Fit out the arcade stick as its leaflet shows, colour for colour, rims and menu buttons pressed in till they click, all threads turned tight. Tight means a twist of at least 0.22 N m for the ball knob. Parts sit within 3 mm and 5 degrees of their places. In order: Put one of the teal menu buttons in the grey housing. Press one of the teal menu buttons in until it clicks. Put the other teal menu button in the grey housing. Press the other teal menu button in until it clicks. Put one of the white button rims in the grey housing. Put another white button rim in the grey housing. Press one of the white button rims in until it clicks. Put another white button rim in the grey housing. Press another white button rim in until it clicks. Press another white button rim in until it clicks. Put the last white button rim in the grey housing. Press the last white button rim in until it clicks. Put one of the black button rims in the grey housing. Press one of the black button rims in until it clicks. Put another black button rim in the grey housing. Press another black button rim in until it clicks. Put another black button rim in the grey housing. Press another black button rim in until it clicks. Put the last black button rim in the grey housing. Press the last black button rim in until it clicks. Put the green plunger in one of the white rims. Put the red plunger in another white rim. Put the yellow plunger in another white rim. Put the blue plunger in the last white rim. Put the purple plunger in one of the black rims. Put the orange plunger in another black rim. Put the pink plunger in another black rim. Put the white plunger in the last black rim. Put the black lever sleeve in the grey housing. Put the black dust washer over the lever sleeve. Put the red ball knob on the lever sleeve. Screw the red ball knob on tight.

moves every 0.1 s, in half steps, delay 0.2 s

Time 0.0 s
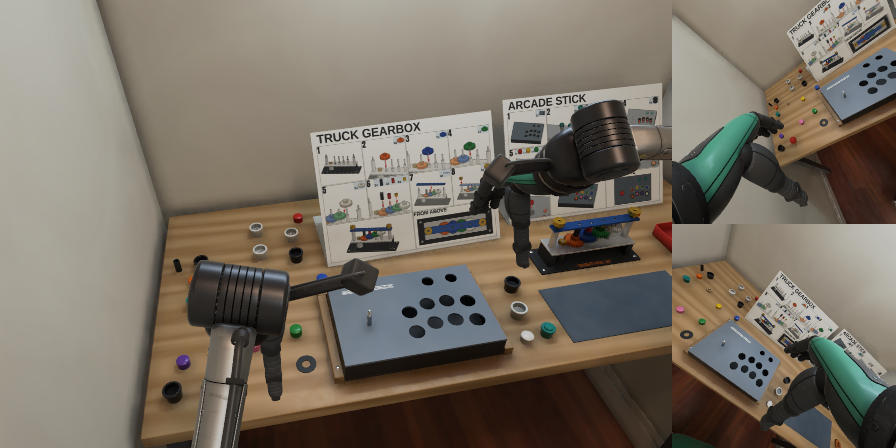C539 R556613383500600500473500596096t515488623i521606624m504606625r487607622l472604602e645584373 L478618340500600501528501404096t515512623i521394624m504394625r487393622l472396602e480612243

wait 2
Li501500500r500511501l500502501
Li502500500m501500500r500542494l502524507
Li502500500m502500500r502563467l506554496
Lr503551448l507561468
Ll505539455
Ll501511465
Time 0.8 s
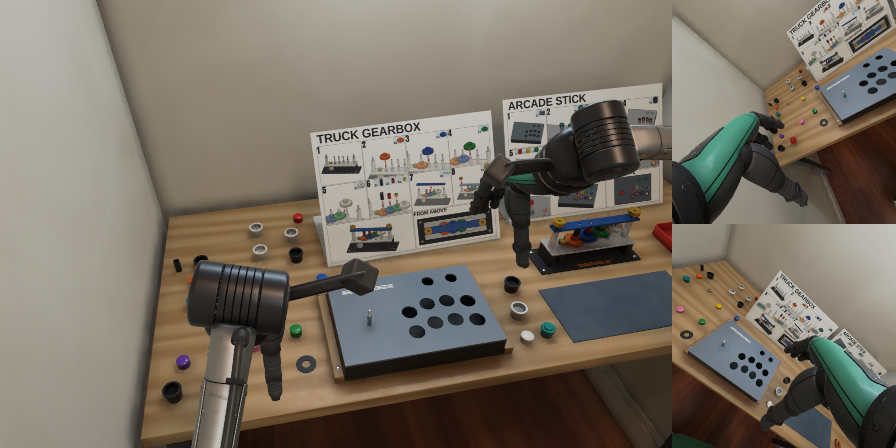C539 R556613383500600500473500596096t515488623i521606624m504606625r487607622l472604602e645584373 L478618340500600501528501404096t515512623i523395624m505394625r488450602l476438606e480612243

Ll500500486
Lr500499495l501500495
Ll501499496
Ri501500500r500489501l500498501 Lr500500498l501500498
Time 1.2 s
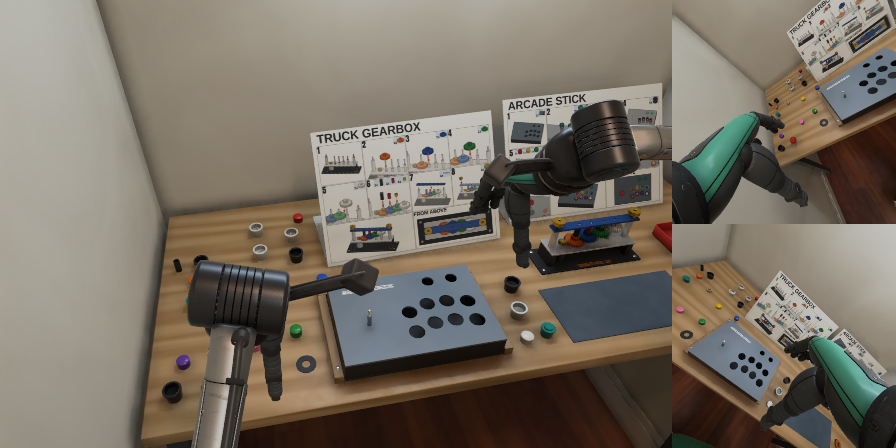C539 R556613383500600500473500596096t515488623i521606624m504606625r487607622l472604602e645584373 L478618340500600501528501404096t515512623i523394624m506394625r490460569l479462563e480612243

Ri502500500m501500500r500458494l502476507 Lr500500499l500499499
Ri502500500m502500500r502437467l506446496
Rm502500500r503449447l507439468
Rr502477457l505461455
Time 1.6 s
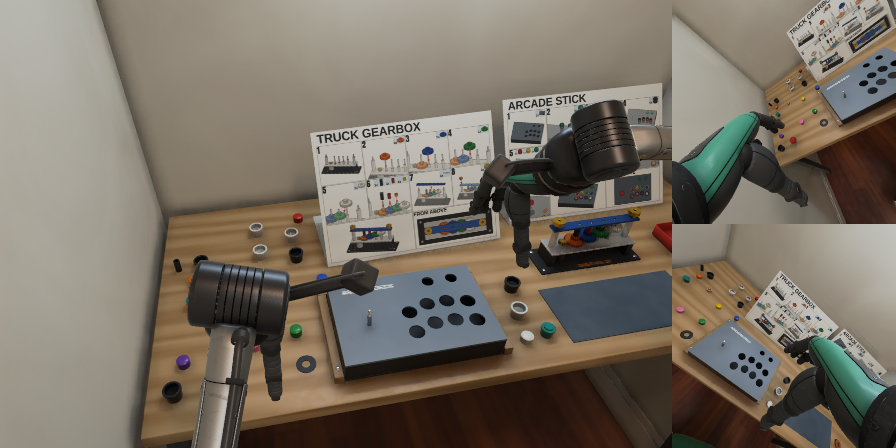C539 R556613383500600500473500596096t515488623i522605624m504606625r487577620l473589608e645584373 L478618340500600501528501404096t515512623i523394624m506394625r490460567l479461560e480612243

Rl501489465
Rr500500496l500500486
Rr500500498l501500497
Rr500500498l501500498 B502502495
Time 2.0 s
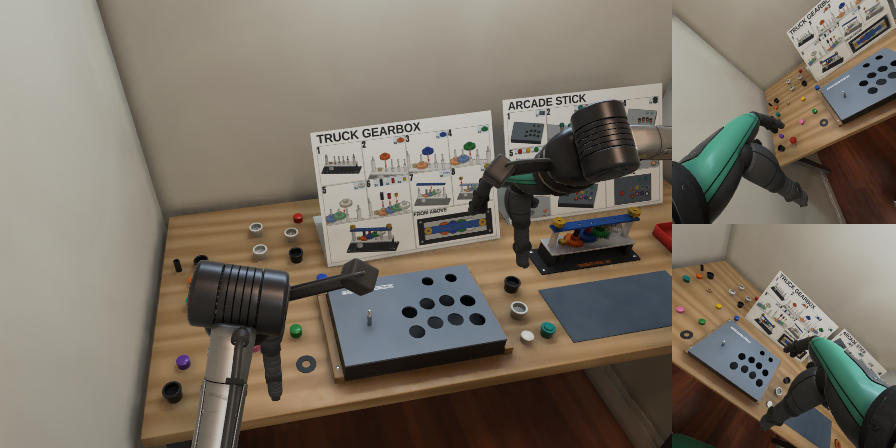C539 R556613383500600500473500596096t515488623i523606624m506606625r490539571l478538563e645584373 L478618340500600501528501404096t515512623i523394624m506394625r490460566l479461560e480612243

Rr500500498 B507508483
Rr500500498 B514516466
R493502505r500500498l500500498 B521524451
B526529439
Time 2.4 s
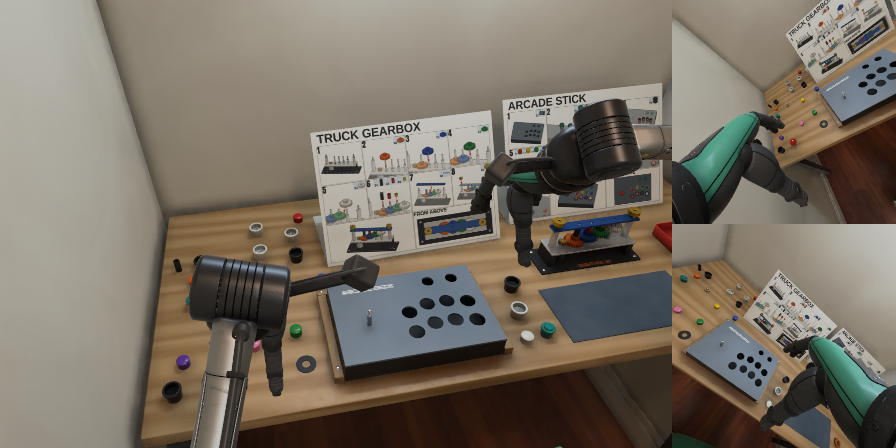C539 R558613386499600500478500597096t515488623i523606624m506606625r490539568l479538562e645584373 L478618347499600501523501403096t515512623i523394624m506394625r490460566l479461560e474612251

Rl500501499 B530532432
Rr500501499 L500500502 B531533429
B530532431
B526528437
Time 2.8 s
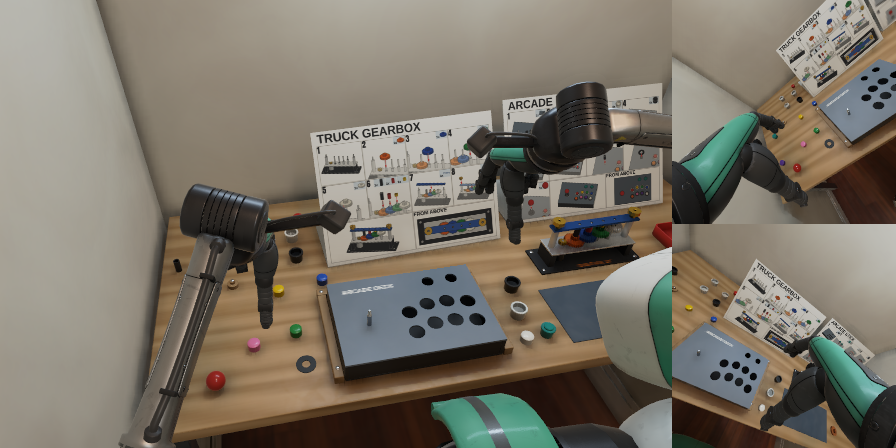C539 R561613401500600500496500600096t515488623i523606624m506606625r490540567l479539560e646584371 L475619378500600501504501400096t515512623i523394624m506394625r490460566l479461560e455612283

B522523449
B515517464
B508510481
hold
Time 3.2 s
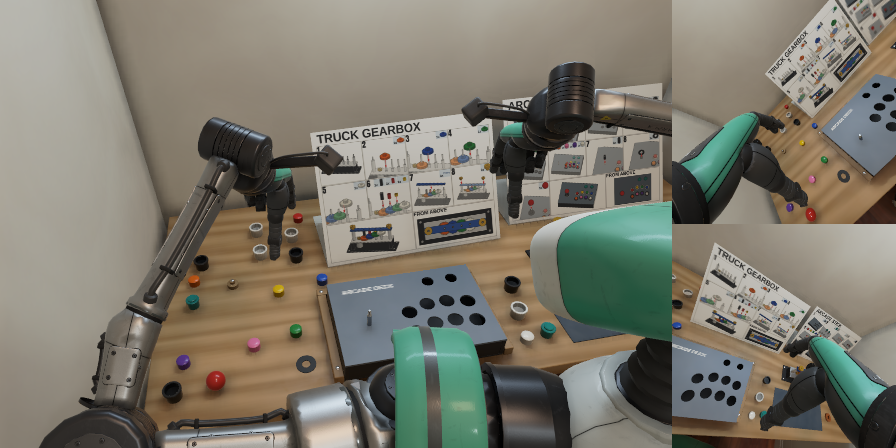C539 R567614413500600499511501599096t515488623i523606624m506606625r490540566l479539560e646584369 L479619402500600500489500401096t515512623i523394624m506394625r490460566l479461560e444612311

hold
hold
hold
hold
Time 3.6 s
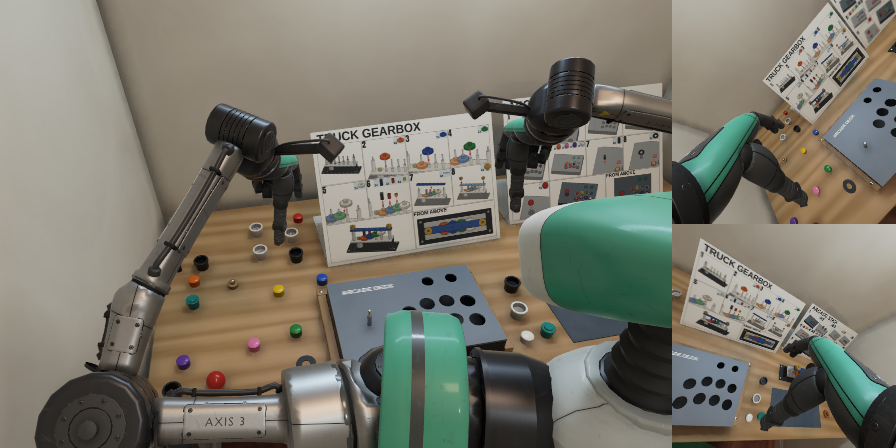C539 R568613412500600500513500599096t515488623i523606624m506606625r490540566l479539560e646584369 L480618403500600501488501401096t515512623i523394624m506394625r490460566l479461560e444612313

R508520499500502500500t500504501i500493501m500496500 L485516508500494500500t500496501i500507501m500504500
R519542494500504500500t500509501i500488501m500491500 L470534510500488500500t500491501i500513501m500509500
R532568490500506500500t500511501i501486501m500488500 L454554516500480500500t500489501i501514501m500512500
R538584489500508500500t500513500i501488500m500488500 L440566525500476500500t500487500i501512500m500512500
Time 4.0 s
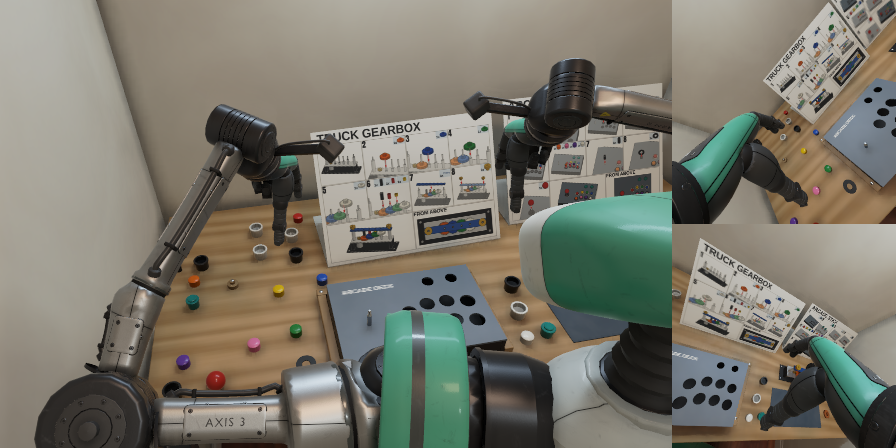C539 R569616413500600500513500599096t515490624i523601625m506604625r490540566l479539560e649586369 L478621404500600501491501400096t515510624i523399625m506396625r490460566l479461560e444611311

R541594491500508500500t500512500i500489500m500488500 L432576530500472500500t500488500i500511500m500512500
R541596491500508500500t500513500i500489500m500488500 L430578529500472502500t500487500i500511500m500512500
R541598491500508500500t500514500i500489500m500488500 L430578529500470502500t500486500i500510500m500512500
R542598489498510500500i500495500m500489500 L430578527500470500500i500505500m500510500
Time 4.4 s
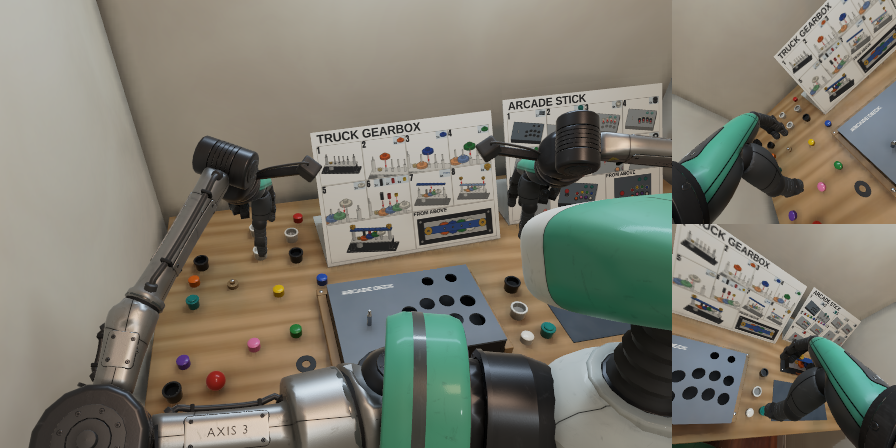C539 R577634411499600500519500598066t515506624i524585626m506588625r490540566l479539560e657593369 L465635409501600500508500400065t515494624i524416626m506412625r490460566l479461560e445609306

R544596489498510500500t500503500i500496500m500495500 L430578527502470500500t500497500i500504500m500505500
R544596489500508498500t500498500i500499500m501500500 L430578529502472502500t500502500i500501500m501500500
R542598489500508498500t500506499i500494499m500497499r500500499l500500499 L432578530500472502500t500493499i500506499m500504499r500500499l500500499
R542598489500508500500t500501500i500499500m500498500r500500499 L432578530500470502500t500499500i500501500m500502500r500500499
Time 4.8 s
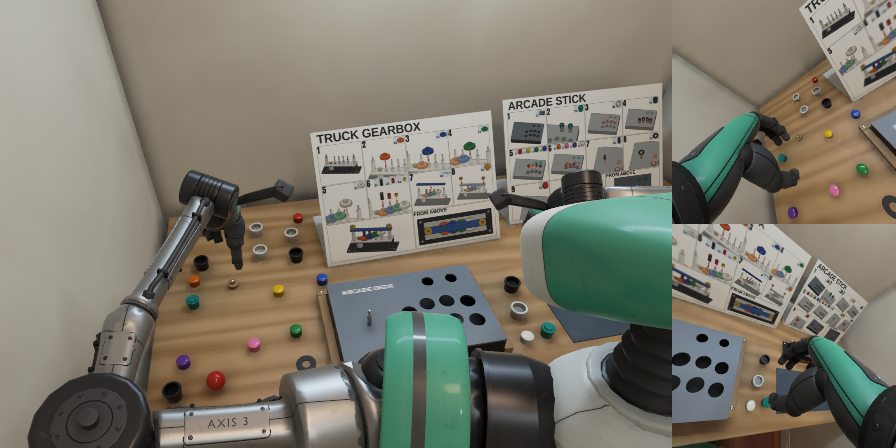C539 R587657408500600500526500597046t515516624i524576626m506578625r490540566l479539560e664602369 L449653416501600500531500405046t515484624i524424626m506422625r490460566l479461560e445608308

R542596489500508500500t500506500i500497500m500496500 L430578529502470502500t500494499i500503499m500504499e491518537
R541592491500508500500t500499500i500502500m500500501r500500501 L430578529502472502500t500502500i500498500m500499500r500500501
R533576492500508500500t500499500i500502500m500501500r500500501l500500501 L432578530502474502500i500498500r500500501
R525560493 L434576528500476500500
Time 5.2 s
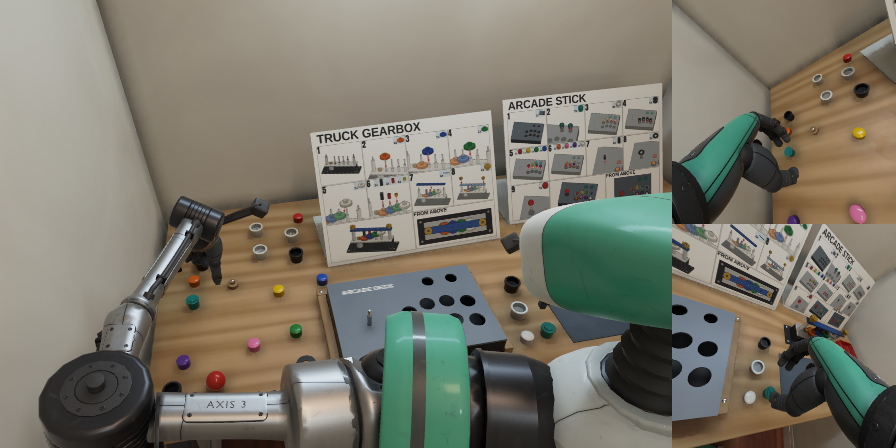C539 R595677406500600500531500595039t515520624i524573625m506575625r490540566l478539559e670611367 L434669422500600500550500413039t515480624i524427625m506425625r490460566l479461559e443611316

R515540496500504500500 L447564523500478500500
R506524499 L461550517500482502500
R500510500 L481534510502488502500
L494522503
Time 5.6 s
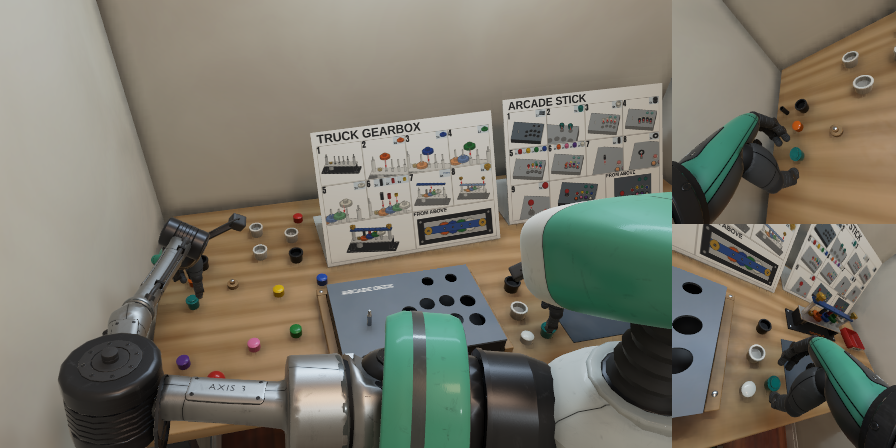C539 R599686405500600500534500594043t515518624i524576625m506576625r490540566l478539560e672616366 L423683427501600499562499422043t515482624i524424625m506424625r490460566l479461559e442615325

L500512500
hold
hold
hold
